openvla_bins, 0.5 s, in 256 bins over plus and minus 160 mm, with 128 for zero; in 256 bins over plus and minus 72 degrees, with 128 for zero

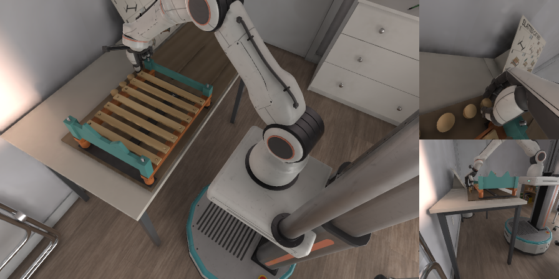R -327 -327 1113, -9 53 84, -24 -83 50, 22, tips 21 45 176, 34 88 179, 8 89 178, -14 57 89, -30 56 80. Base. Camera 1617, 8 -53 -84

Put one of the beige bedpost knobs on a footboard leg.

129 122 118 128 128 128 14 128 128 128 128 128 128 128 128 128 127 129 123 127 129 124 128 128 128
